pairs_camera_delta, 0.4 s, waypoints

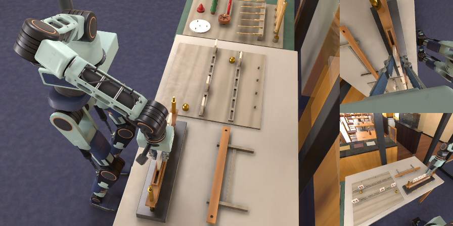R -33 137 1152, 5 45 89, -98 -16 13, 22. Base. Camera 1145, 0 -63 -77

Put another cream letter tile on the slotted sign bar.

position x=+0 y=-6 z=-8 grip=+4 | base forward=+0 left=+0 turn_left=+0.0
